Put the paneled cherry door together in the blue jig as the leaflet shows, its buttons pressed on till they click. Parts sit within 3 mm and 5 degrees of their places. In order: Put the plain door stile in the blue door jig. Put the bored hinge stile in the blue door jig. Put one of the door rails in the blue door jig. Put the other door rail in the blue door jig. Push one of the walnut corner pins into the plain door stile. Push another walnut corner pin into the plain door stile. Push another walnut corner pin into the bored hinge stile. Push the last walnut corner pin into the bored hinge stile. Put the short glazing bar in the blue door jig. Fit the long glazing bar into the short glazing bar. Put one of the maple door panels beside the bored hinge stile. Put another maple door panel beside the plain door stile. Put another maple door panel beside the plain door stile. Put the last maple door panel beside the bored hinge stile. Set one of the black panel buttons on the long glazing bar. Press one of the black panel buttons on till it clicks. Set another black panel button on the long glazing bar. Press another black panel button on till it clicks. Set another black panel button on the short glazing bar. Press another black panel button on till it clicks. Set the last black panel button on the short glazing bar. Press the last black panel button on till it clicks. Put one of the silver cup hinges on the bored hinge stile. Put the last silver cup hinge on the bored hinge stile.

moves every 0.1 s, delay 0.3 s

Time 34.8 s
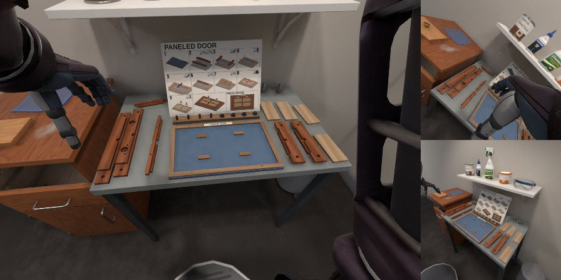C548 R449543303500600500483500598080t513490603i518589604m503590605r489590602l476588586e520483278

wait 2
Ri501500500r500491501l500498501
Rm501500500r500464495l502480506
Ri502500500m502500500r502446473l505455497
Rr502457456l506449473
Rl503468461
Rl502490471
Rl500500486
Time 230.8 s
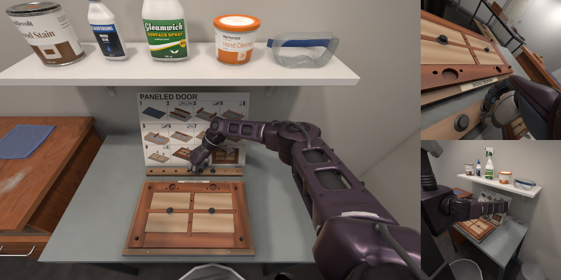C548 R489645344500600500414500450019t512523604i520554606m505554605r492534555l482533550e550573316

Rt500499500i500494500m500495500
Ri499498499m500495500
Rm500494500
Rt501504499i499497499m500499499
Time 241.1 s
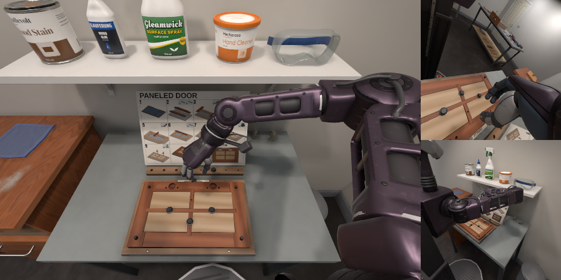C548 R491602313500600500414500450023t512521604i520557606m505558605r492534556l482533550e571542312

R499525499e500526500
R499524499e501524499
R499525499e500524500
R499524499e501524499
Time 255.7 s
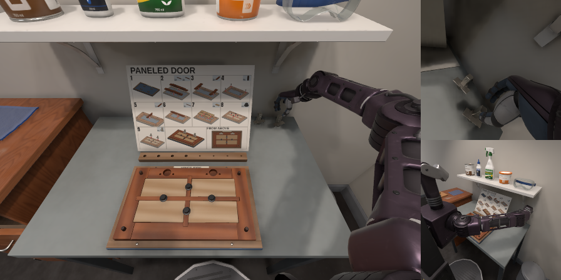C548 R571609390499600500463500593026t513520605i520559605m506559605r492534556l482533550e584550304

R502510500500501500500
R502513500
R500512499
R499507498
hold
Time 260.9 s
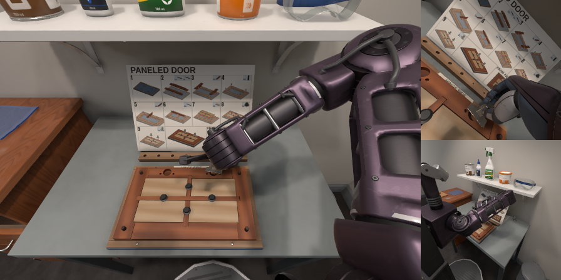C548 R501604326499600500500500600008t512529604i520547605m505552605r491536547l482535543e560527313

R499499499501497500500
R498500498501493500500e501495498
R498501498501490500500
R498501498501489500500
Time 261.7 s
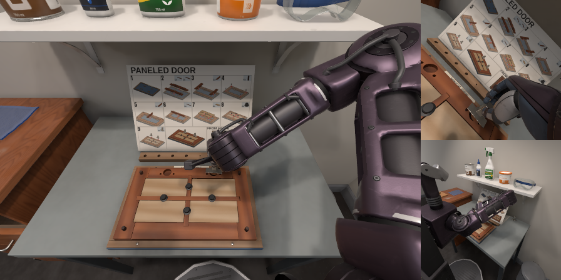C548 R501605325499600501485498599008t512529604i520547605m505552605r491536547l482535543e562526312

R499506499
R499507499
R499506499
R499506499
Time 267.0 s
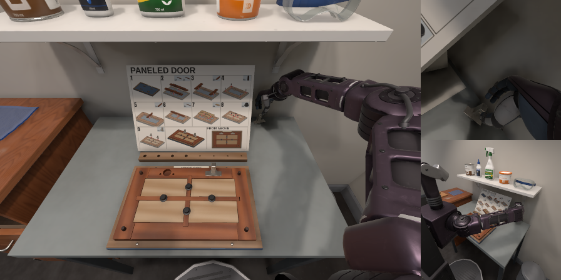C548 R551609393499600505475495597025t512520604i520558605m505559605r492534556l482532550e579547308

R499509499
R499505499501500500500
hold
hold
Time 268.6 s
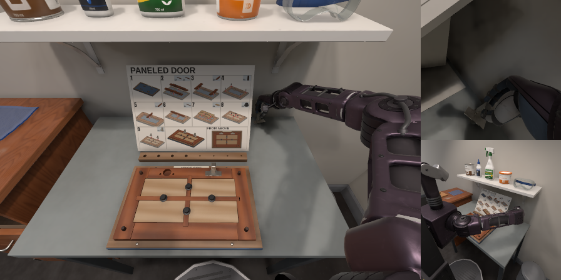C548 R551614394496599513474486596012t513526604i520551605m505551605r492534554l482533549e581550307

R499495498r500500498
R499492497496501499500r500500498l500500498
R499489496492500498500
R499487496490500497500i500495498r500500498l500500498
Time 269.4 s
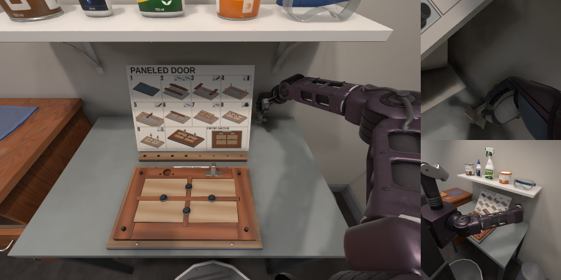C548 R551609392499600502474498597012t513526604i520550605m505550606r492533550l482533545e579547308

R500462467
R499466456
R497476446m500495497r500501499l500501499
R490488442
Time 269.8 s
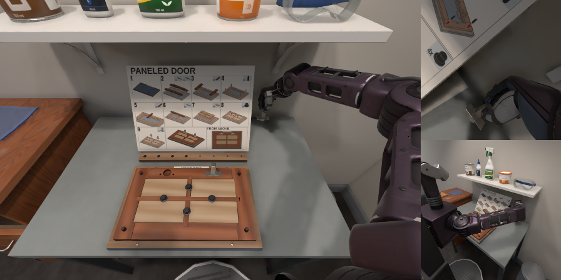C548 R551599384500600500474500597010t513527604i520548605m505550606r492534548l482534544e586540302

R481495443499501500500
R467499451499503500500
R455500459499504500500t499508498r499501500
R447500466500504500500
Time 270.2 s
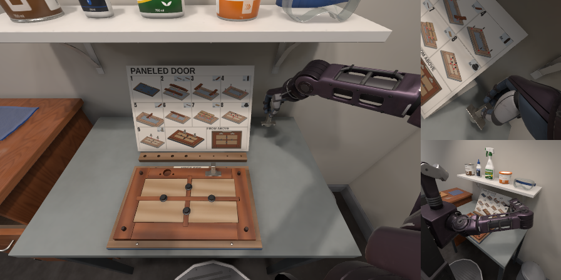C548 R548592363500600500475500597010t513527604i520548605m505550605r492535547l482535543e597537290

R443500470500505500500
R442500474499505500500
R441500476499505501500e458482532
R441500477500505501500e450481532
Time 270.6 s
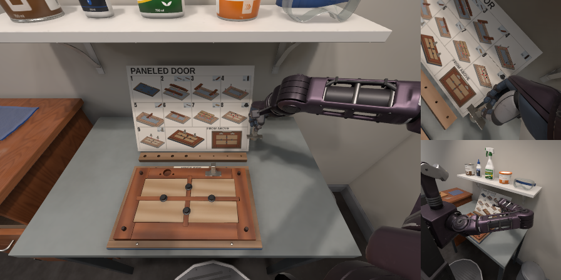C548 R529592349500600501481499598010t513527604i520548605m506550605r491536547l482535543e593536294

R441499478500505500500e445476529
R440499478500505500500e435474526
R441499480499505500500e429471518
R440500479500505501500e423467509
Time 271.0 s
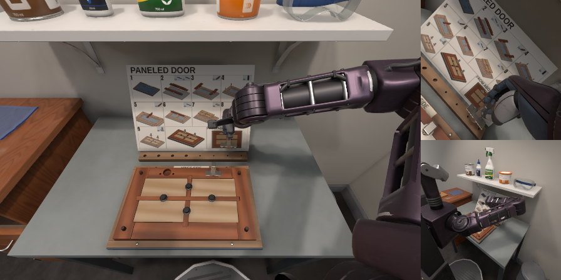C548 R506592340500600500487500599010t513527604i520548605m506550605r491536547l482535543e574528307

R440502479500505500500e422473503
R442506479500505500500e425483498
R445512481500504500500e430495496
R456519484500503501500e442507497
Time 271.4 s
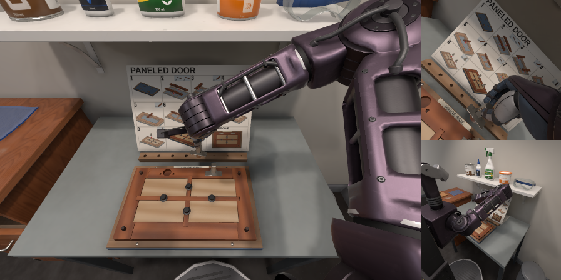C548 R484592332500600500494500600010t513527604i520548605m506550605r491536547l482535543e545516312

R468524488500503501500e459516501
R483522493
R492517497t498506499i500499500m499495499
R498509499t498505499m499496499l500500501
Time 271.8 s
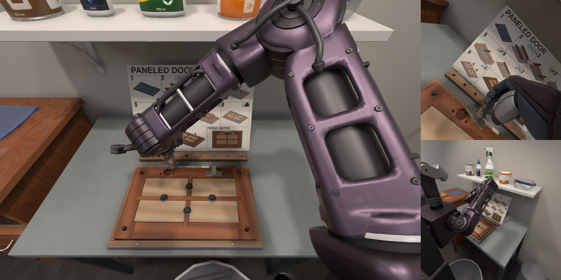C548 R466599326500600500500500600010t513527604i520548605m506550605r491536547l482535543e522517311

Rr500500501
hold
R500500499l501500501
hold
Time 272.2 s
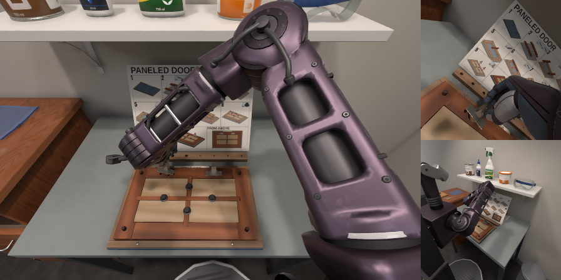C548 R464604326499600500500500600010t512527604i520548605m505550606r491536548l481535543e519521312

hold
hold
R500500499
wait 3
R499500500501496500500
R498500499503492500500
R498500499504489500500
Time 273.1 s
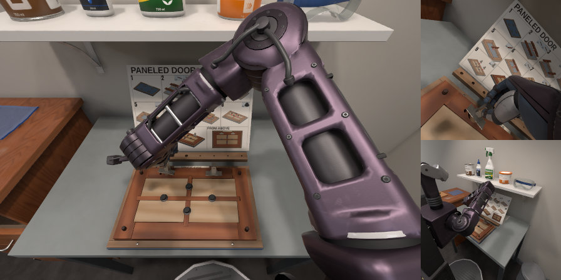C548 R464604326499600500500500600010t512527604i520548605m505550606r491536548l482535544e519521312

R498500499504488500500
R498500499503489500500
R498501499502492500500
R499503499501496500500
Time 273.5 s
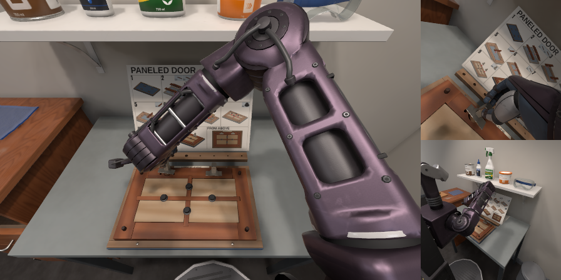C548 R464604326499600503489497599010t512527604i520548605m505550606r491536548l482535544e520521313

R499506499
R500507499
R500506499
R500506499
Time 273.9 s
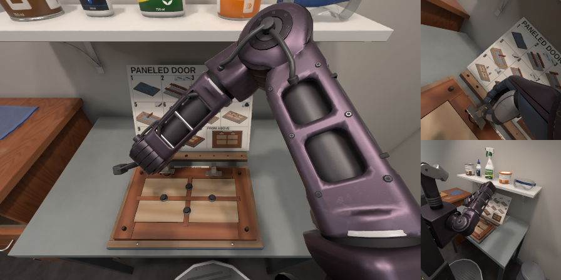C548 R463605326499600506480494598010t512527604i520548605m505550606r491536548l482535544e521522313

R499505499
R499503499
hold
hold
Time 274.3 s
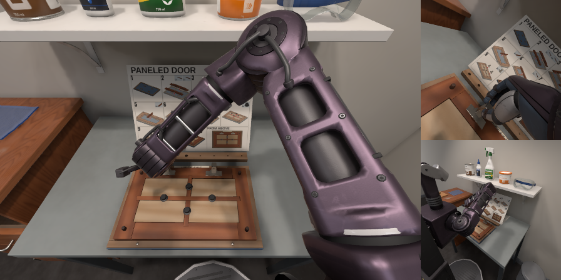C548 R463608326499600506480494598010t512527604i520548605m505550606r491536548l482535544e521524314

Rt499503499i500500499m500498499
Rt499500500i500499500m500499500
R500500500t500498500i500502500m500502500
Rt500496500i500504500m500504500e499497499
Ri500504500
Rt500499500
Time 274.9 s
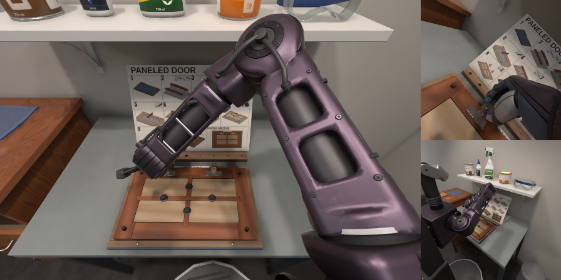C548 R463608326499600506480494598012t512525605i520549605m505551606r491536548l482535544e520524314

Ri500503500m500502500r500500501l500500501
Rm500501500
R499495499t501501500r500497503l501498503
R499487499r500498503l501498503
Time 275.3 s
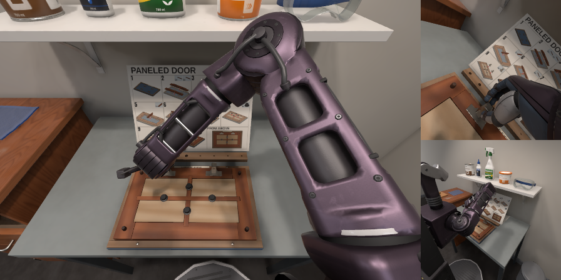C548 R463609326499600505480494598018t512523604i520553605m505555606r491536549l482535544e520524314

R497474500499498500500m501499499r500500502l500499502
R494463501497495499500r500500502l500500501e518484497
R488459504496490499500l500500501e518486497
R482463506497485499500r500500502l500500501
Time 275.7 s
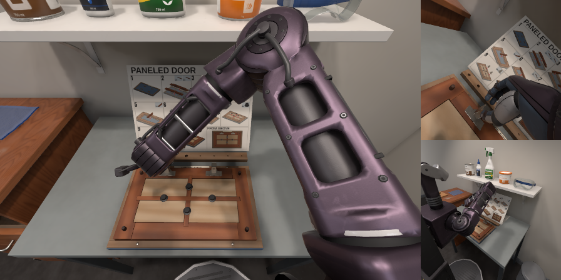C548 R463604326499600505479495598018t513524604i520554605m505555606r491534552l482533547e522521313

R477473508498482499500t500488500i500513500m500513500r500500502l500500501
R474481508499480500500t500484500i500516500m500516500l500500501
R474489509499480500500r500500502l501500501
R475493509500480500500i500506500r500500501l501500501
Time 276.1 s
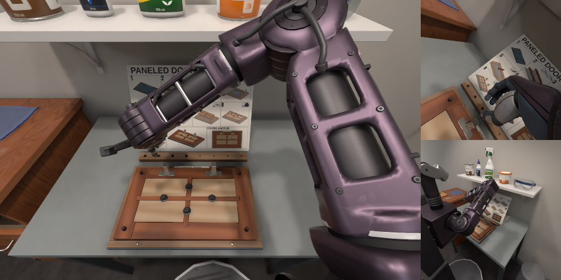C548 R457590328500600501462499593022t513522605i520557605m506557605r492534554l482533549e527516312

R477496508500482500500
R482498505500486500500
R489499502500492500500
hold
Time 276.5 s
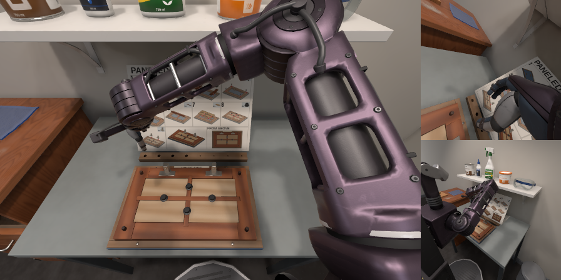C548 R447587332500600500439500579049t513508604i520570605m506570605r492534555l482533550e525518312

R499500499501499501500
hold
hold
hold
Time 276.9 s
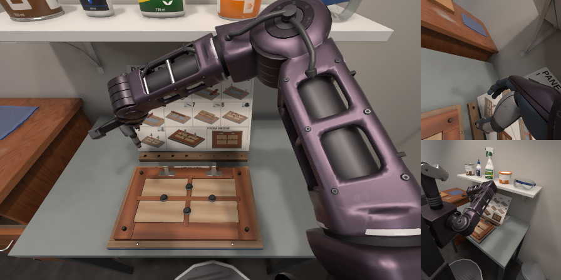C548 R444586333500600500434500575050t513508604i520570605m506570605r492534555l482533550e524520313

hold
hold
hold
hold
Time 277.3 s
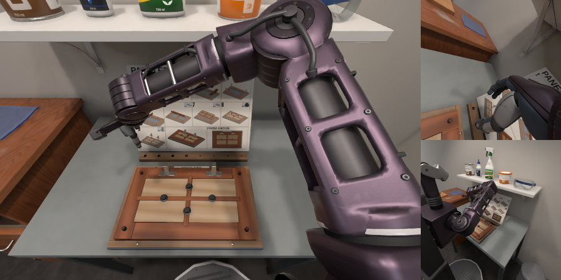C548 R444586333499600500433499575050t513508604i520570605m506570605r492534555l482533550e524520313

hold
hold
hold
hold
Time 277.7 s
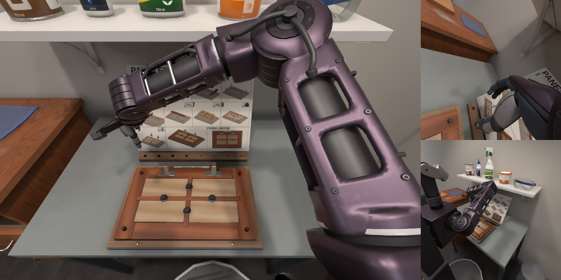C548 R444586333499600500434499575050t513508604i520570605m506570605r492534555l482533550e524520313

done
